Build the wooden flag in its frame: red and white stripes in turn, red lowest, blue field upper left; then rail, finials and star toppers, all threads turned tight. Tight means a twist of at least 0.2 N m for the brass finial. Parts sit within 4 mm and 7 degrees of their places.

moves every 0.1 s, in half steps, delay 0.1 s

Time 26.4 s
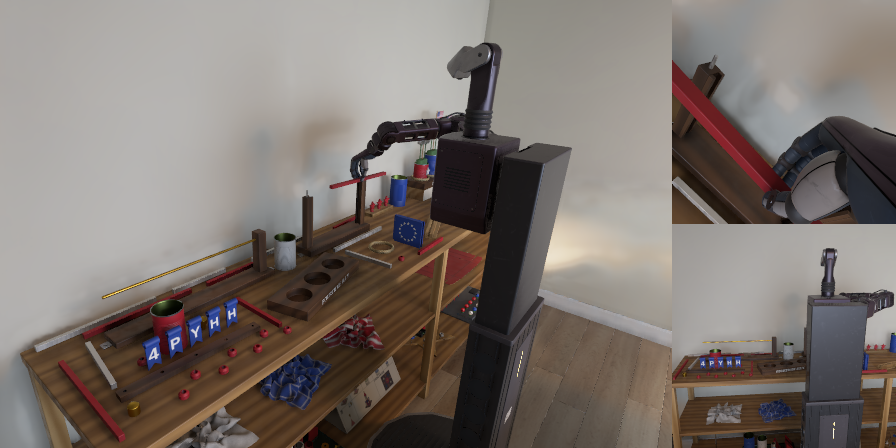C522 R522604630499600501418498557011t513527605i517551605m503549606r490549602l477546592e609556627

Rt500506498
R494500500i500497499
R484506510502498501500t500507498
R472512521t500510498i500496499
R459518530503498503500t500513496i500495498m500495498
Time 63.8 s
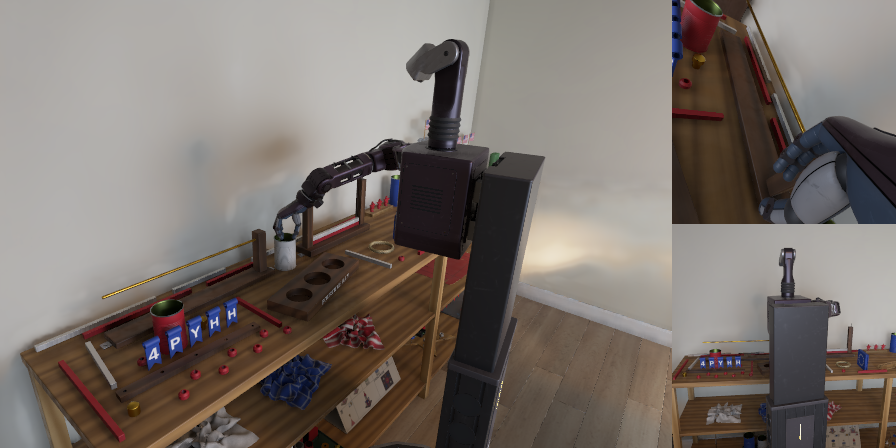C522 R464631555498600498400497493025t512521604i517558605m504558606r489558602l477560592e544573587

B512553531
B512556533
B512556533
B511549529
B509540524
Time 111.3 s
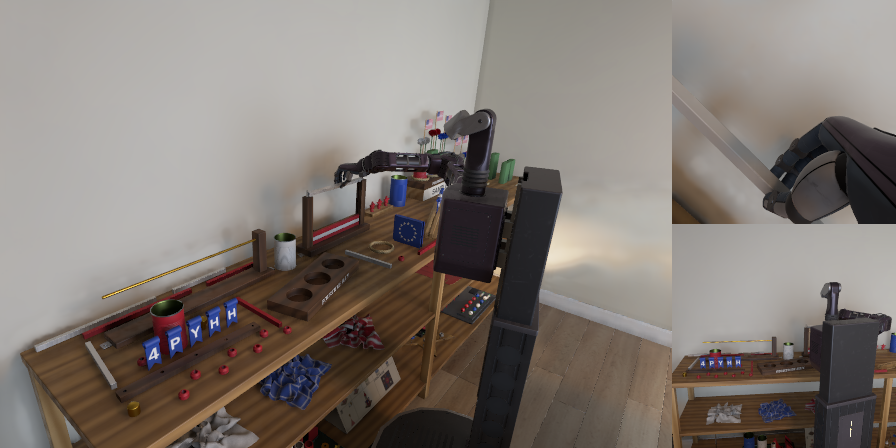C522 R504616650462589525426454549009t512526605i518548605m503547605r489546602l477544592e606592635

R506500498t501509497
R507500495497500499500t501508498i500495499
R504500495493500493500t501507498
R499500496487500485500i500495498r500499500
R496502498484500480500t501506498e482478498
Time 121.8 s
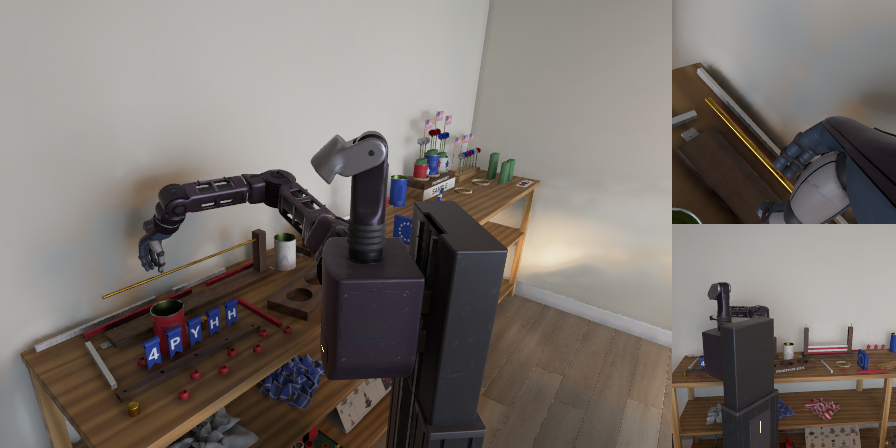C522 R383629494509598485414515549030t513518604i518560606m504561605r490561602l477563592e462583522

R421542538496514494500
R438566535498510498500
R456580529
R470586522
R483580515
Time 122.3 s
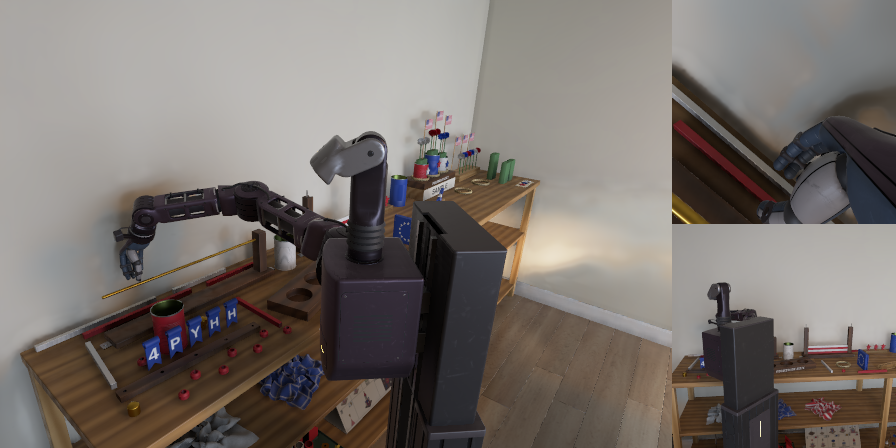C522 R366644504512597480421521557030t513518604i518560606m504561605r490561602l477563592e447588510

R491570509
R496554504
R500540500
R502522498
hold
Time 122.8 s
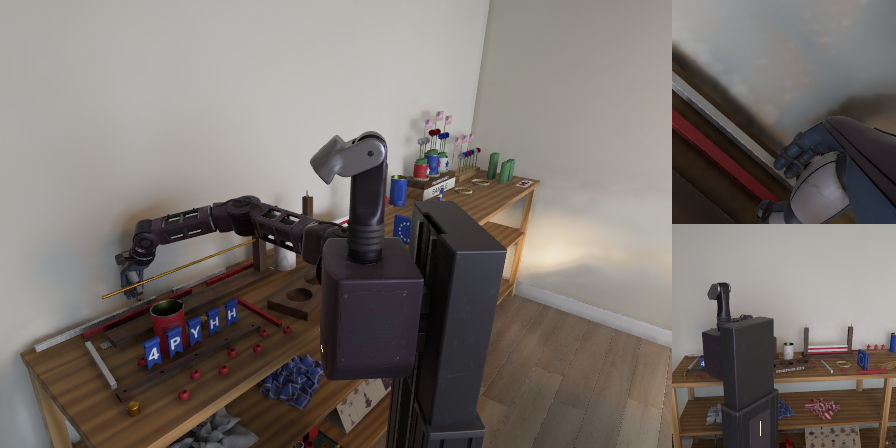C522 R363659506511597481420521557030t513518604i518560606m504561605r490561602l477563592e444597507

hold
hold
R506510502t500504500i500497500m500499500r500498500l500497500
R510522503t501511498i499493498m500497499
R512530503t500505499i500496499m500498499
R510530503t500499500i500501500m500498500
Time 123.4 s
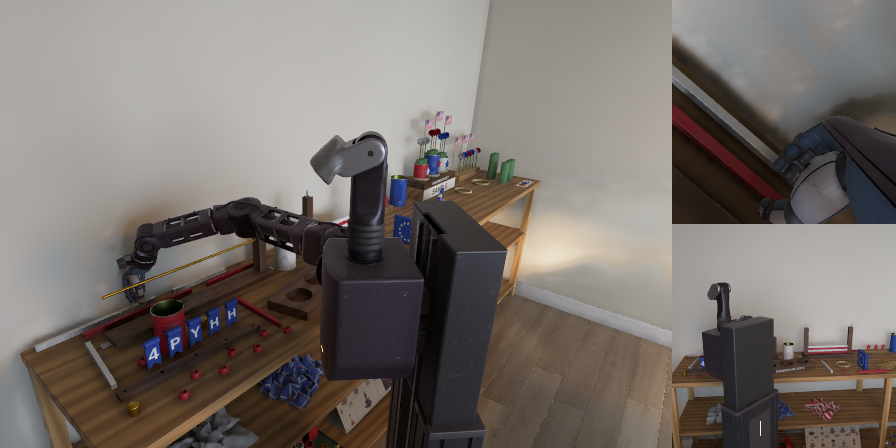C522 R364662506511597481420520557024t513522604i518557605m504560605r490560602l477561592e444599507

R508526501
R506524500
R504520498
R502514498
R500506498
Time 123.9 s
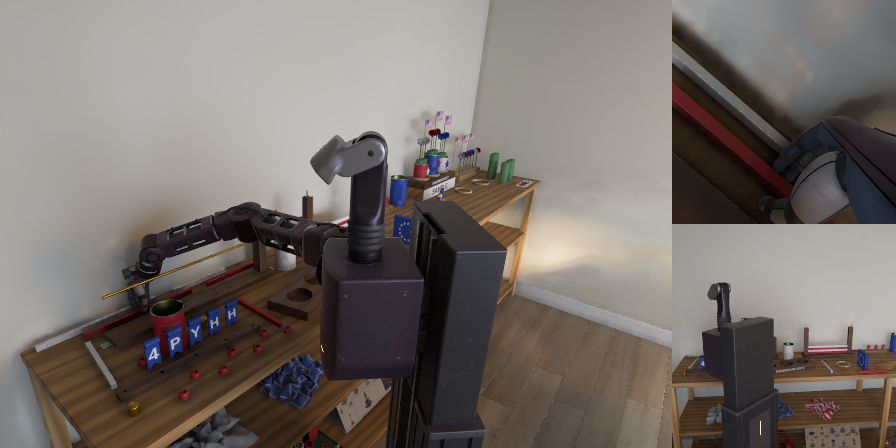C522 R365669507511597481420521557024t513521604i518558605m504558605r490559602l477560592e444603508

hold
hold
hold
Rt500503500i500496500m500496500r500495500l500496500
R504500500
Rt500501500i500498500m500499500
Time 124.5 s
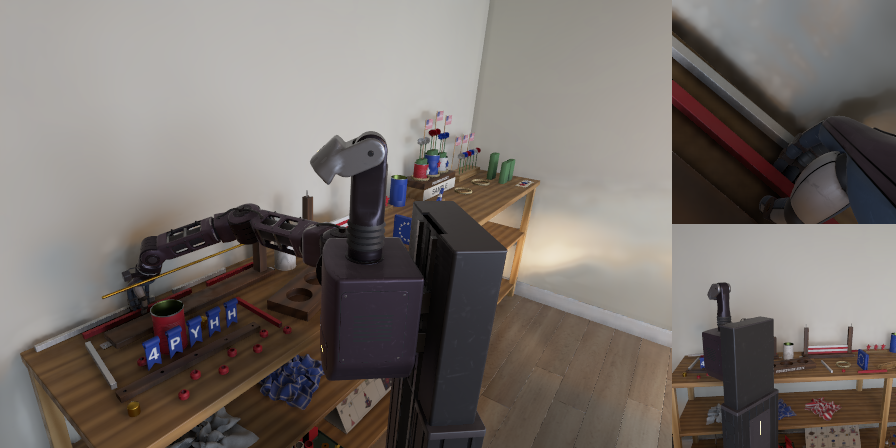C522 R365670507511597481420520557021t513523604i518556605m504556605r490556603l477558592e444603507

Rt500508498i500496499m500498499
R502498498t499501500i500499500m500499500
Rt500508498i500495499m500497499
Rt502517494i499490497m500495498
Rt500502500i500499500m499500500
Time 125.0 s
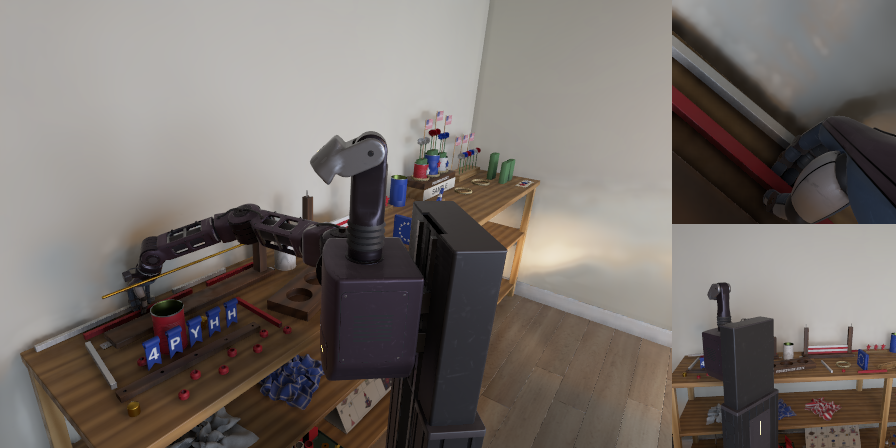C522 R365671507511597481420520557011t513529603i518552605m504552604r490554602l477556592e444603507

Rt500503499i500496499m500499500r500495500l500494500
Rt500504499i500495498
R502500498t500503499i500496499r500495500l500494500
Rt500501500i500498499m500499500r500498499
Rt500500501i500499500
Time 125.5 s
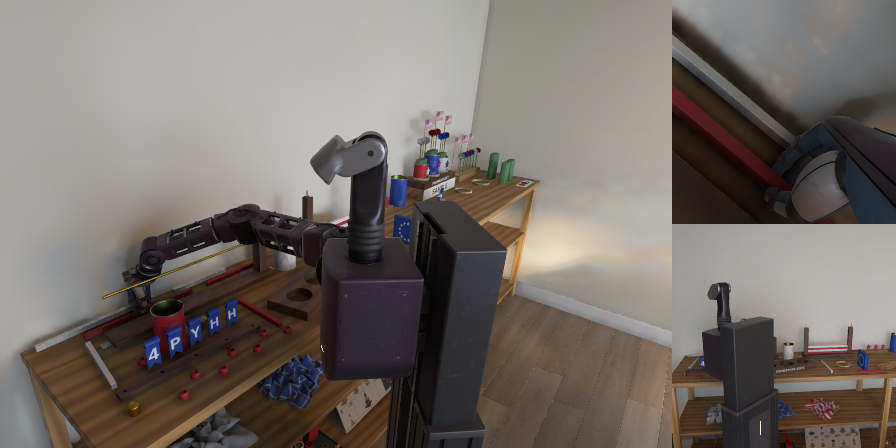C522 R365671507511597481420520557010t513529603i518551605m504552604r490550603l477550592e444603507

Rt500500501m500501500
Rt500499500i500500501r500501500
Rt501509497i500496499m500499500
Rt503522490i499489496m500495498r500497499
Rt504532483i499482492m500491497r500495498
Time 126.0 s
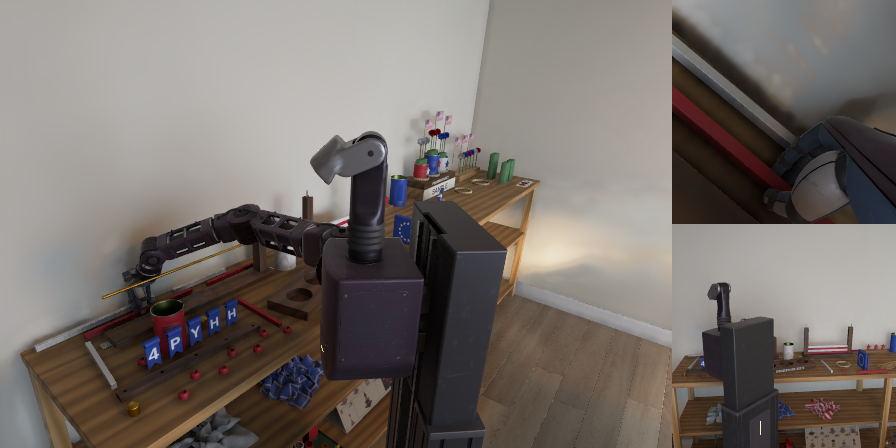C522 R365671507511597481420520557009t513530603i518551605m504552604r490550602l477549592e444603507

Rt504530482i499481491m500491496
R502492498t504530483i499480491m501490496r501495498l500499500
R502480498i499479491m501490496
R502466500t503529484r501495498e500478504
R502454500t503527485i498480491
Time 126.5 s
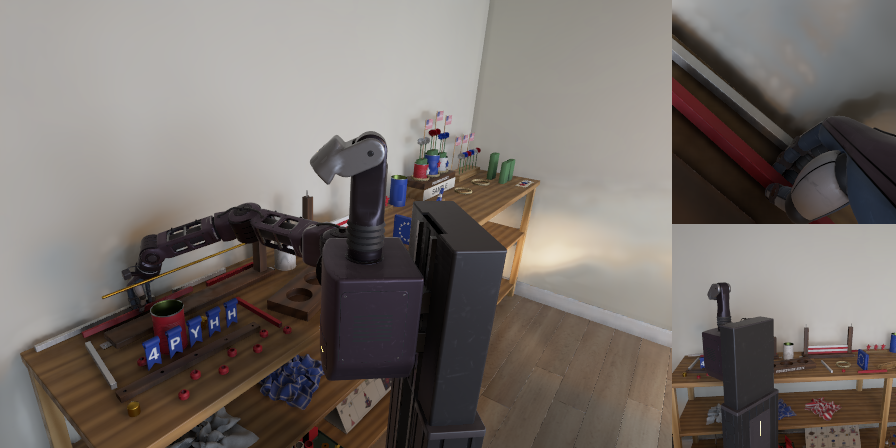C522 R365668507511597481420521557006t514533602i517552605m504550604r490549602l477548592e444603508

R502446498t501524487m500492496r500498499
R504438498t500522489i499481492m500492497r500499500
R502430498t498521490i493486494m500493497
R502420498t499521491i493488495m500494498
R506412494500498500500t500519492i496488495m500495498
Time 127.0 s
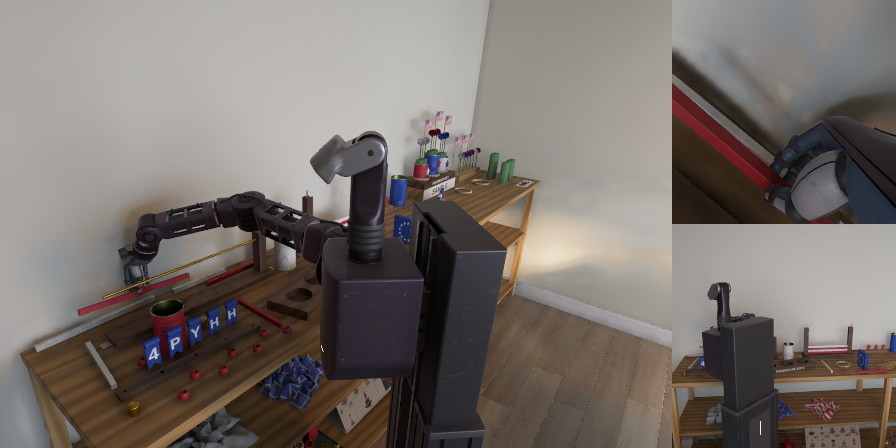C522 R365652507511597481420520557007t514531603i519550605m503550605r490550602l477548592e446595510

R511406487502494500500t500518492
R522406474502488504500t501517493e523456516
R537412457505478508500e536456527
R548424444507472510500t501519492i500486495
R554436438507468510500t501521491i500485494m501493497l500498500
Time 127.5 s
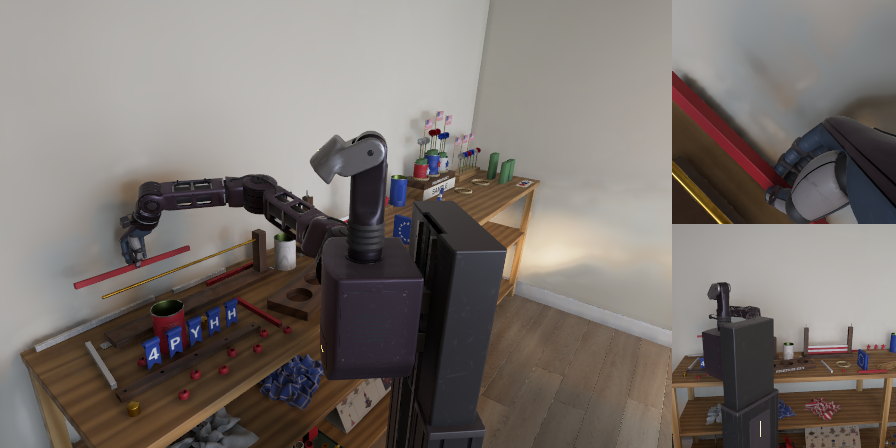C522 R371629500509598485413516548007t513531603i517551605m503550605r490549602l477548592e452585514

R553448436505466510500
R553452436503464512500
R550454438503468512500
R546458442503470510500
R540466451501474508500t500520492
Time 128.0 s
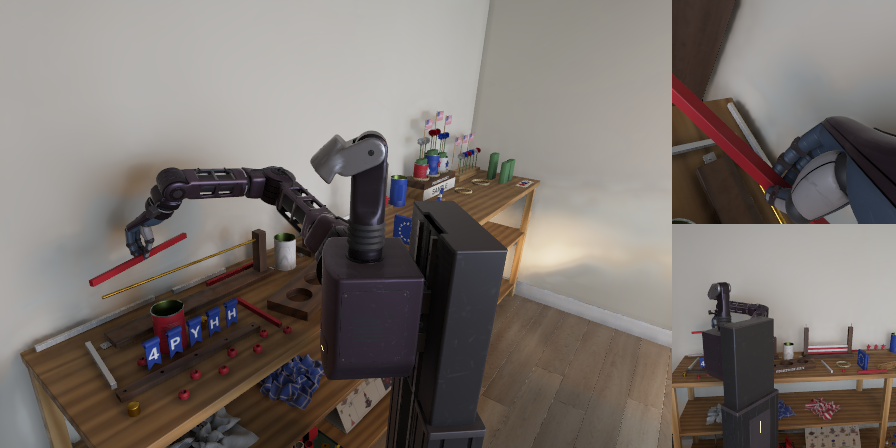C522 R384615484502600491402504520007t513531603i518551605m503550605r490549602l477546592e461581521

R533470461500480506500
R524480472500486504500
R511490485t500519492i499487495m500494498
Rt500518493
Rt500517493r500499500
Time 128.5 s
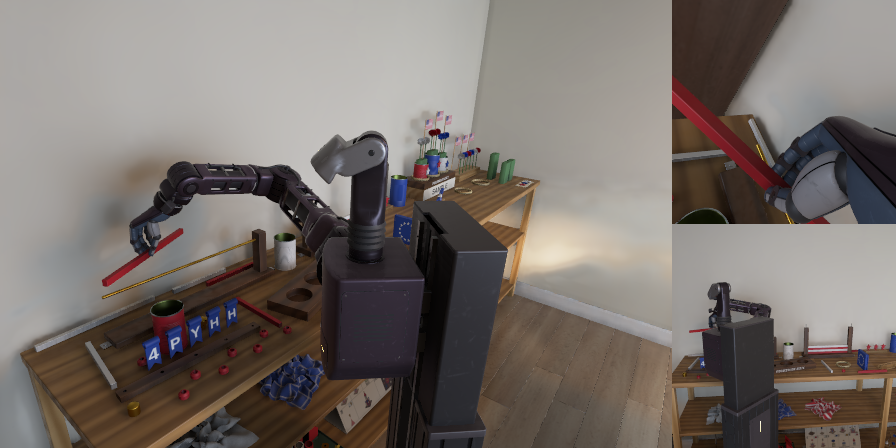C522 R390610477499600492400499507007t513531604i518550605m503550605r490549602l477546592e464580523

Rt500516494i499488496
Rt500515494m501495498
Ri500489496 B499499500
Rt500514495 B495495496
R502498500t499513495i500490496 B487487488
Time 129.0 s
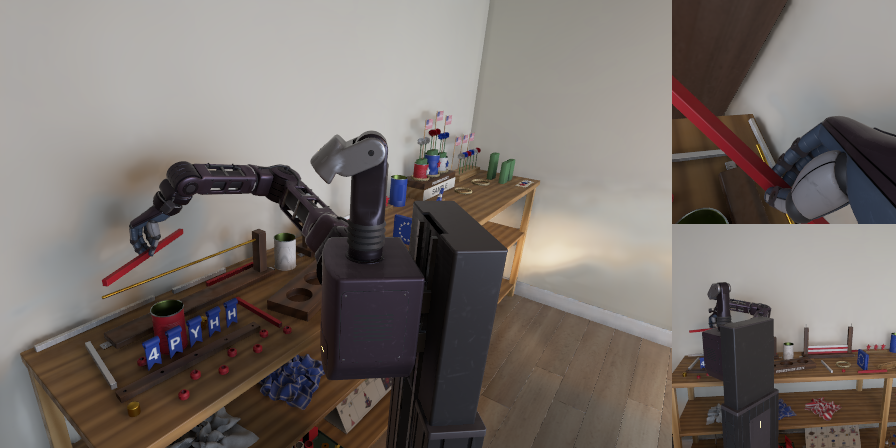C522 R390610478499600492400500507007t513531604i518550605m504550605r489549602l477546592e464580523

Rm500496498 B478477480
Ri499491497 B469468473
Rt500514495 B462462467
Rt501516494i499490496m500495498r500498499 B458458463
Ri499489496 B456457462
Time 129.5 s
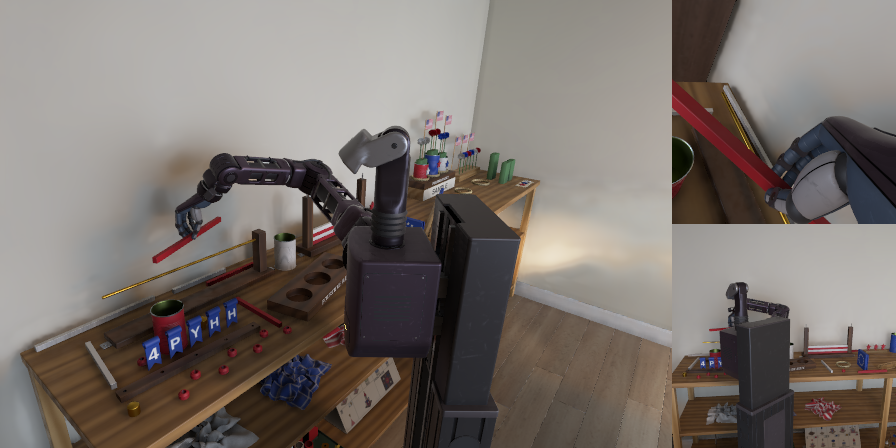C522 R410610508498600492401500517008t512530604i518550605m503550605r489549602l477546592e485581542

B456458462
B458459463
B463463468
B469469473
B477477480
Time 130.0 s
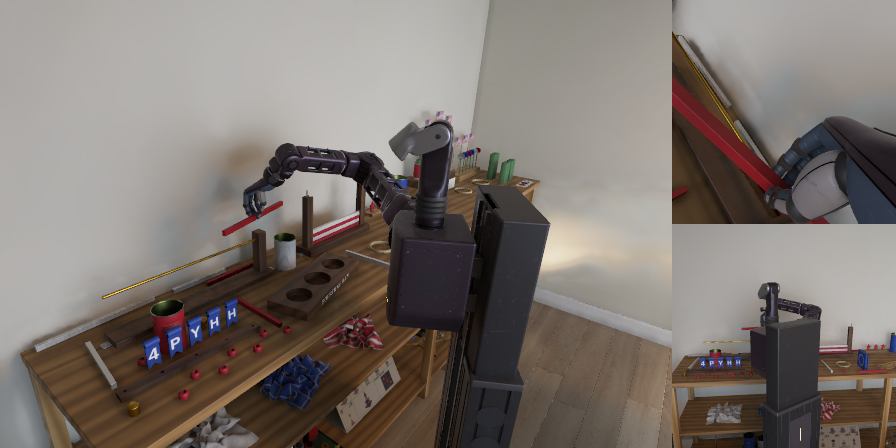C522 R444610546497600492405499530007t512530604i517550605m503550605r489549602l477546592e524580570

B487487488
B495494495
B496493495
Rr500499500 B491483488
B484471480
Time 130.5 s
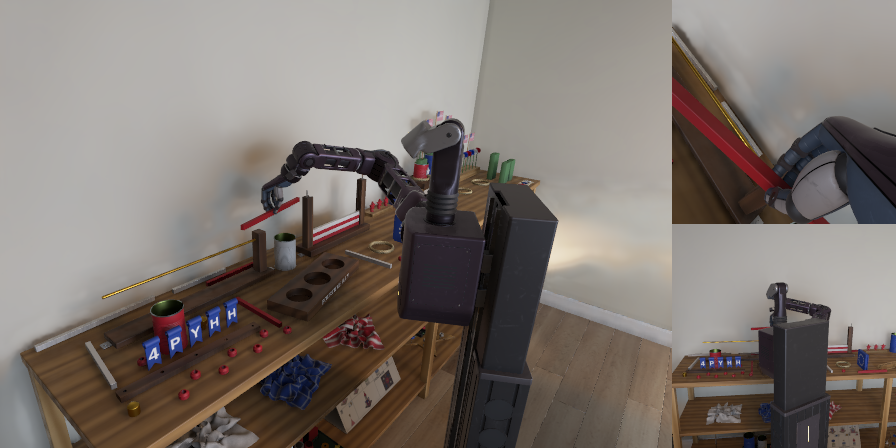C522 R453610555497600493406500533007t512530604i517550605m503550605r489549602l477546592e537580578

B478460472
B473453467
B470449464
B470448463
B470448463
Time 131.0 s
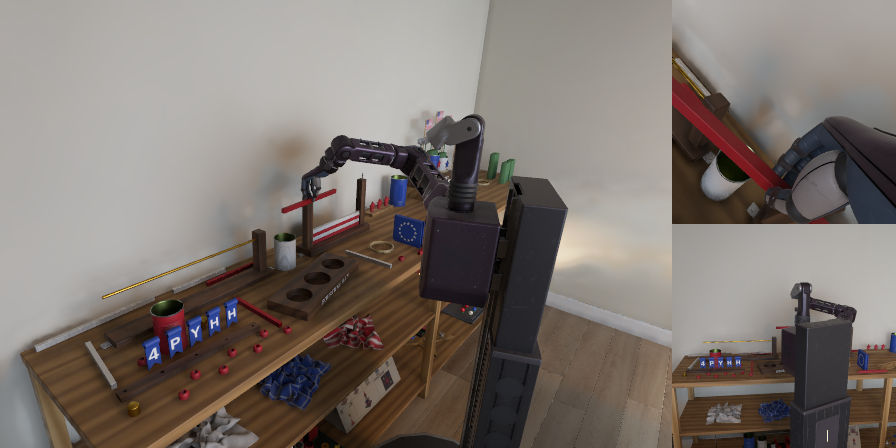C522 R484610590496600493410500544007t512530604i517550605m503550605r489549602l477546592e566581600

B471450465
B474455469
B478462472
B483471479
B490482487
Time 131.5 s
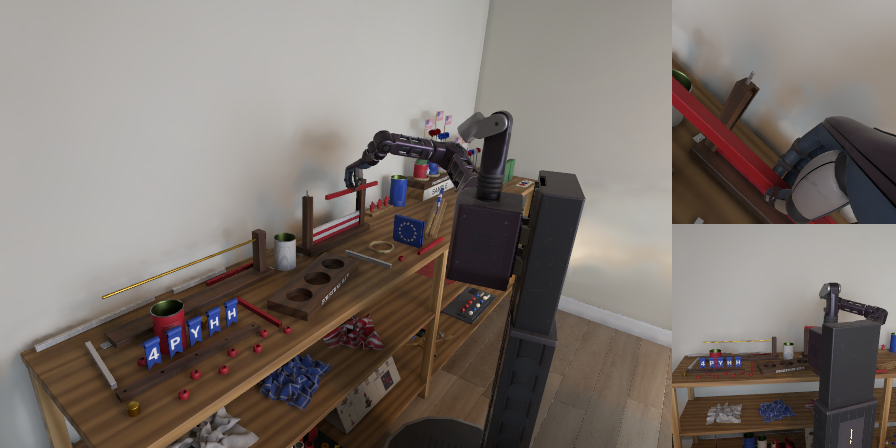C522 R519610621495600493416499555007t512530604i517550605m503550605r489549602l477546592e603580622

hold
hold
hold
hold
hold
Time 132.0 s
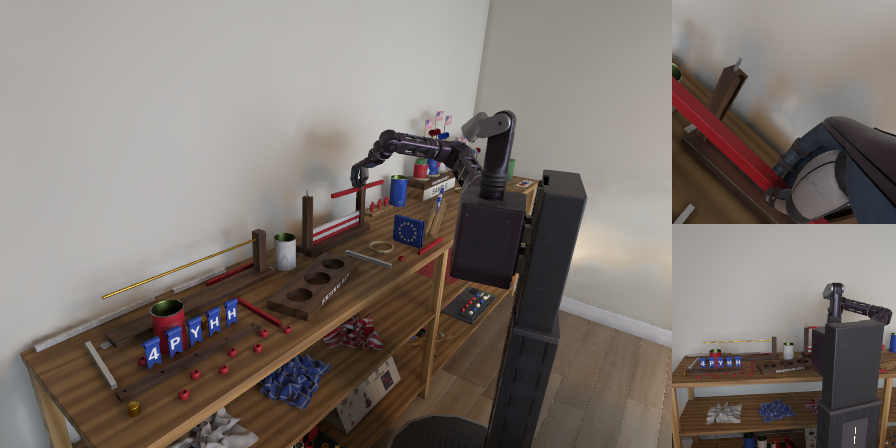C522 R522610623495600494417500556007t512530604i517550605m503550605r489549602l477546592e609580625

hold
hold
hold
R490498510503500501500
R478498525504500502500
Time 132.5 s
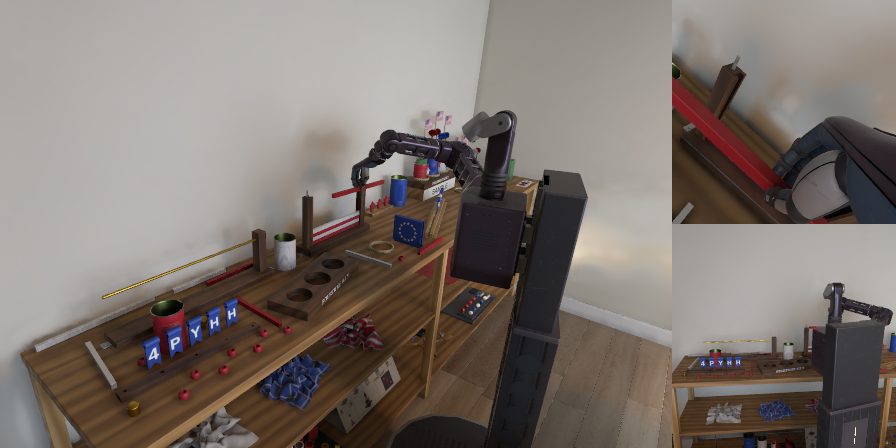C522 R522610624495600494417499556007t512530604i517550605m503550605r489549602l477546592e610580625

R468500534505500504500
R462500540508500504500
R457498546509500506500
R454498550509500506500
R458500548509500506500
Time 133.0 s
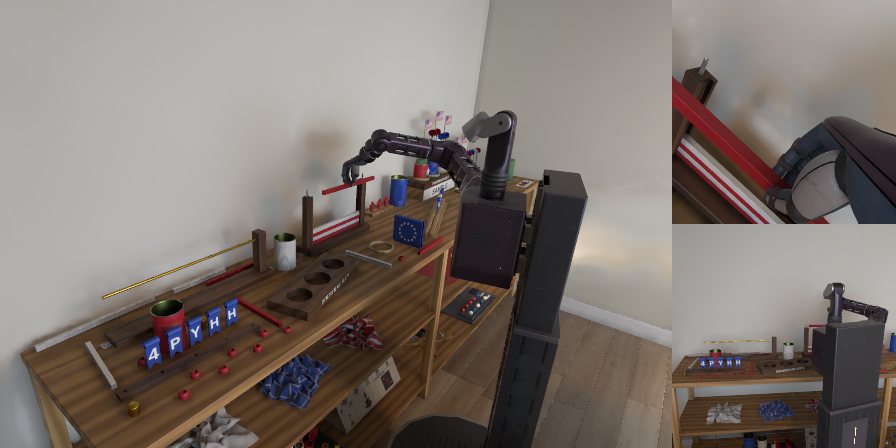C522 R512610635492600499417493556007t512530604i517550605m503550605r489549602l477546592e603580625

R462500540508500504500
R468500534507500503500
R471502529507500503500e471496493
R477504523
R482504517
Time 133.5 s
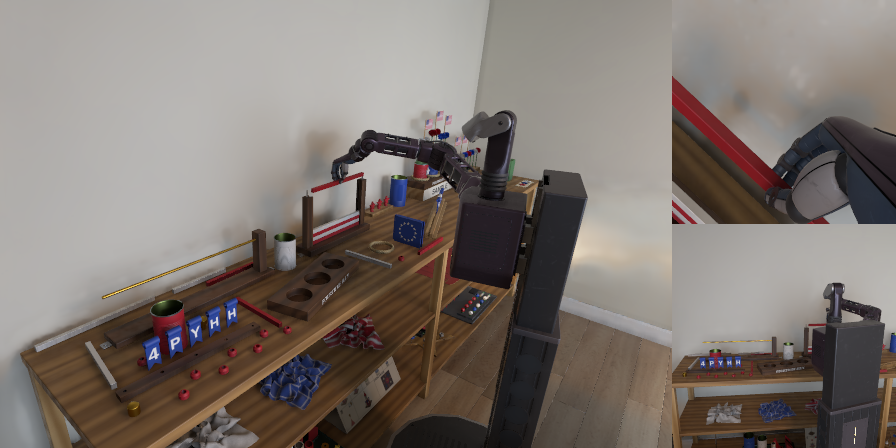C522 R503611646489599505417488555007t512530604i517550605m503550605r489549602l477546592e594580623

R490502507501500502500t500516494i500490496m501495497
hold
hold
Rt500518493i500489496m500494498r500499500
R502500496502502503500t500520491i500487495
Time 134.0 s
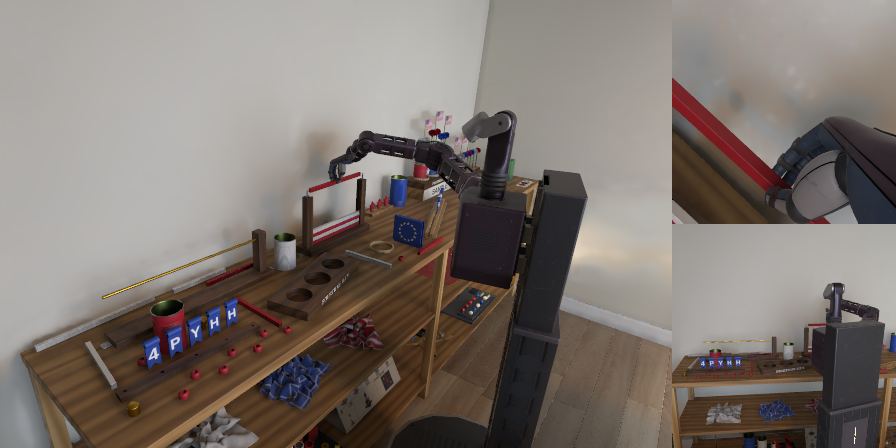C522 R501612648488599505417487555007t512530604i517550605m504550604r489549602l477546592e592581622

R502506496511502512500t501520491m500493497
R504512495516500520500r501498499
R505512494513500515500t501519493i499488496r501497499
R503512493
R497508492t501518493i499489496m501494497r500498500
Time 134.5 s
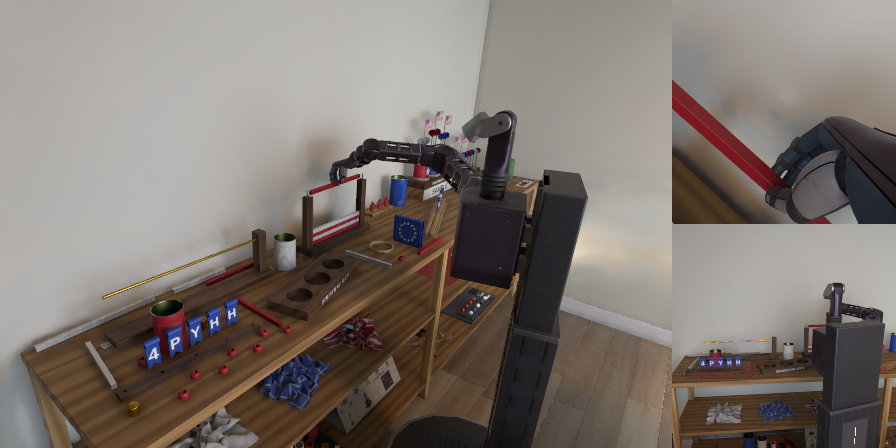C522 R501614648478597514420474554007t512530604i518550605m503550605r490549603l477546592e597583624

R494504492t500516494i499490496r500499500
R497500492498500501500t500514495i499491497m500495498
R500500493t500512495i499492497r500498499
R503500493498500501500m500496498
R503500493t500512496
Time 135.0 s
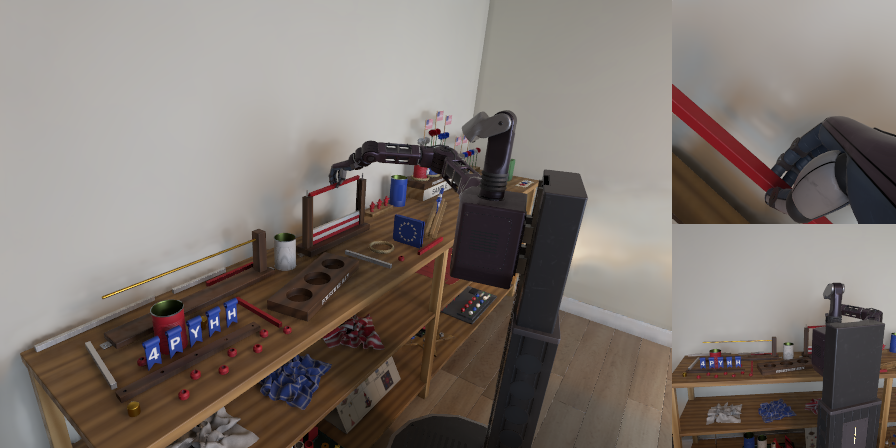C522 R500615647478597513420474554008t512530604i517550605m503550605r489549603l477546592e597584624

R504500495t501515495i500491497m500495498r500499500
R507500495t502518493i500489496
R508500497t502519492
R507498500t501517493r500498499
R506500498498500501500i499490496
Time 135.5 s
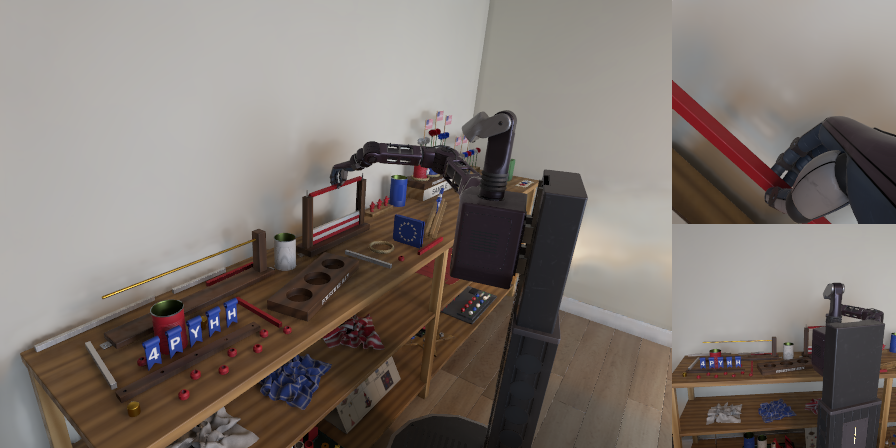C522 R502616646477597513420474554007t512530604i518550606m503550605r489549603l477546592e598584625

R507500495496500498500t500515494
R504500495490500490500
R499500498485500481500
R497502499483500478500
R496504501481500479500i499488496
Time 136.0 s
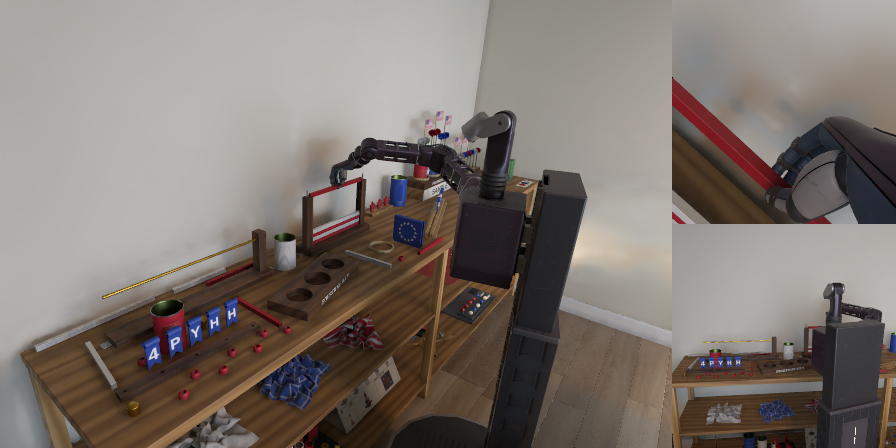C522 R502616646486599505418486556007t512531604i518551606m503550605r489549603l477546592e595583624

R497504502482500481500
R497504502485500481500
R496508501488500486500
R497512499493500490500
hold
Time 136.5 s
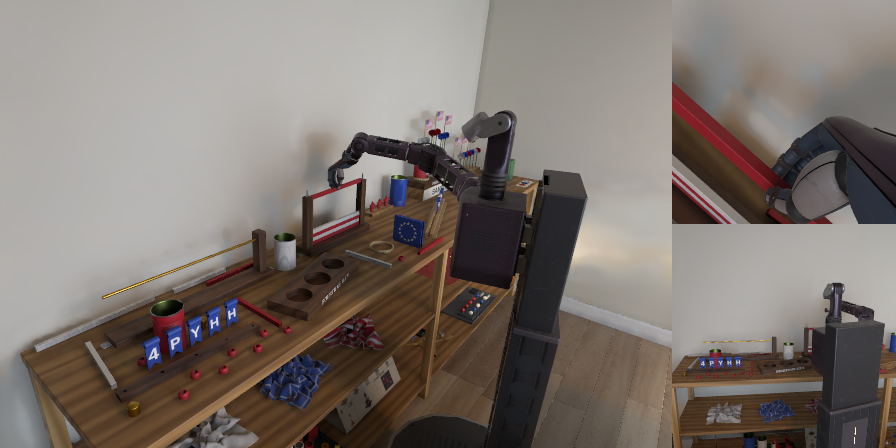C522 R501619646502600491418507556007t512530604i517550606m503550605r489549602l477546592e585582620

R501502497t500515494i500490496r501500500
hold
hold
hold
Rt501517494
R501506497e504496499
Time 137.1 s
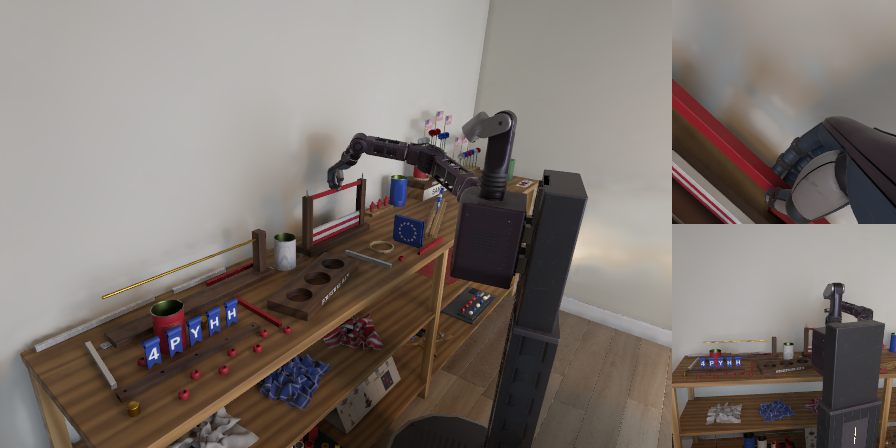C522 R501619647503599490418508556007t512530604i518550605m503549605r490549602l477546592e584583620

R501520497
R499534498
R500546500
R502552499t501515494m501496498r500497499
R501556497
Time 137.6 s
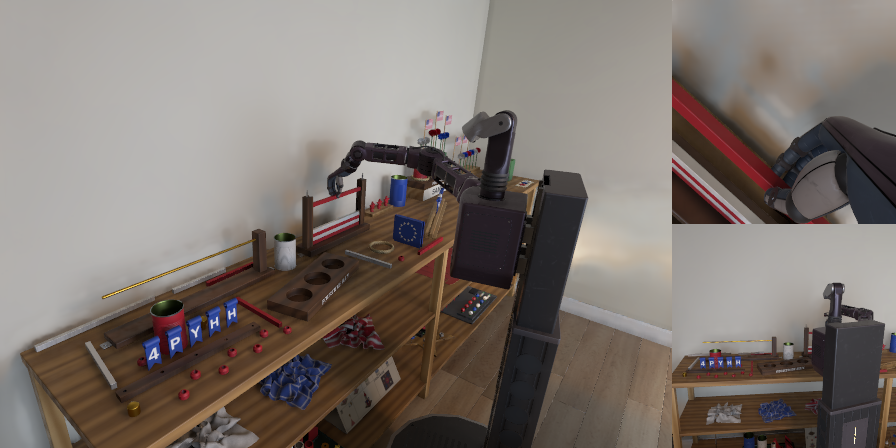C522 R501628647503599490418508556007t512530604i518550605m503549605r490549602l477546592e584585621

R501558497
R501554497t500517493
R501546497t501518492i499490496
R501540497t501519492i499489496
R502536499t501520492m500495498
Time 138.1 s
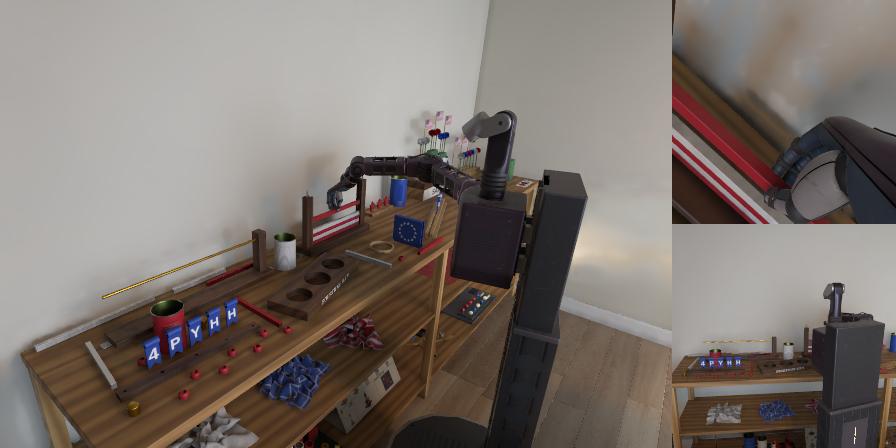C522 R501642646503599490418508556007t513530604i518550605m504549604r490548602l477546592e585591622

R502530499t501521491i499488495e496506501
R502524499
R501518497t501520492
R501514497t501519492
hold
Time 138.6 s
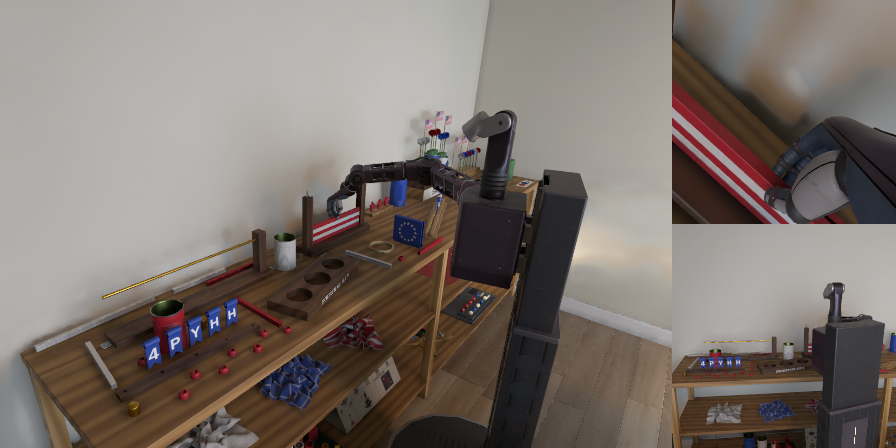C522 R501649647503599490418508556007t513530604i517550605m504549604r490548602l477546592e584594622

hold
Rt500510497i500494498m500498499r500499500
Rt500499500i500499500m500499500r500499500
Rt500498500i500502500m500502500r500502500l500502500
Rt500496500i500504500m500504500r500505500l500505500
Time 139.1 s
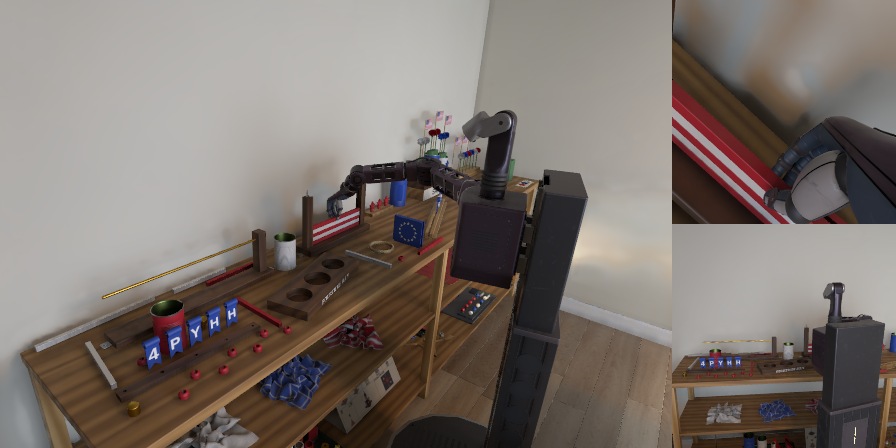C522 R501649647502600490418507556009t513528604i518550605m503549604r490548602l477546592e584594622

Rt500494500i500507500m500508500r500508500l500511500
Rt500494500i500506500r500508500
Rm500504501l500507500
Rl500504500
R502488496
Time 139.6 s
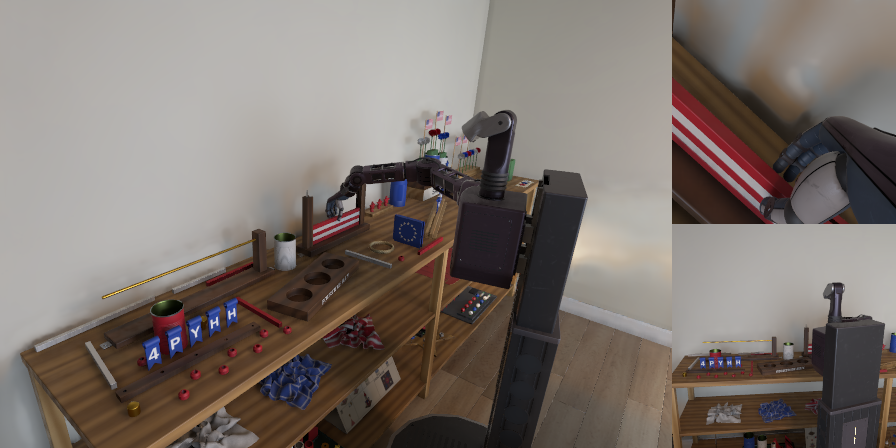C522 R501650647503599490418508556024t512521604i518557605m503557605r490558602l476558592e584594622

R504474495
R512460489500504500500
R521452481500508500500
R534446472501510497500
R545442462501512497500
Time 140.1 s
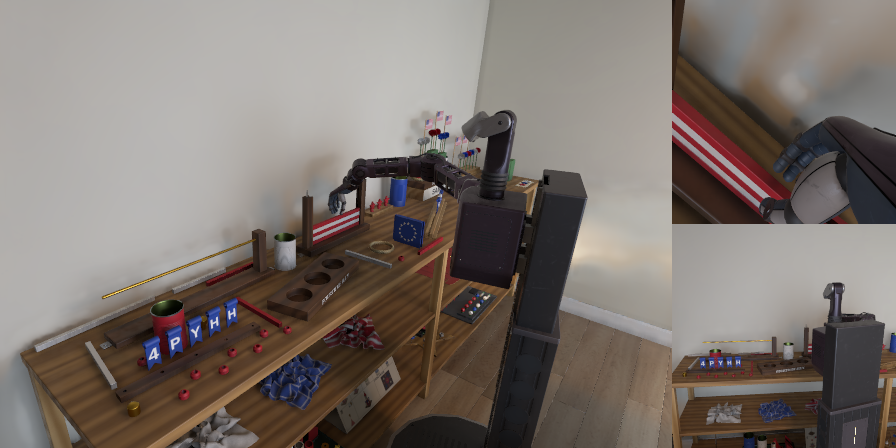C522 R504641644503600490420508559024t512521604i518558605m503557605r490558602l476559592e588591623

R552438455501516497500
R559434448501518497500
R560432447501518497500e550466502
R557438452499518496500e542462498
R550446456499516496500e533462495
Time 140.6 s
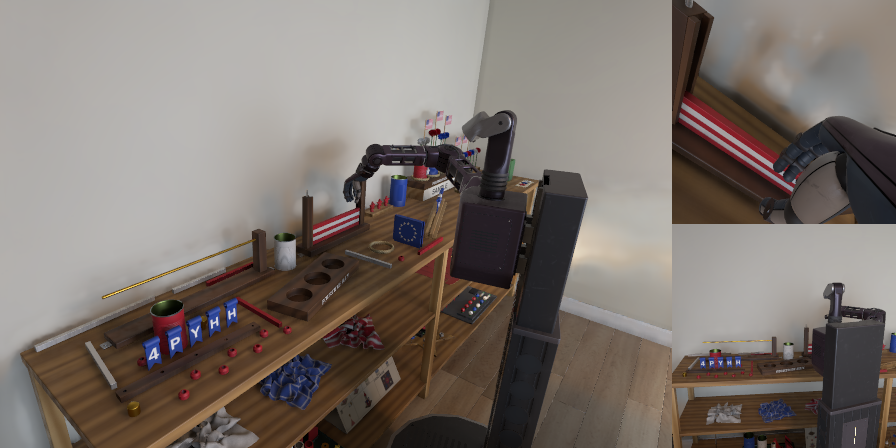C522 R519625632503600491430508571024t512521604i518558605m503557605r490558602l476559592e601583625

R540454463501512497500e529464493
R528468474499508498500e520474494
R513486487
R502496496499502498500
hold
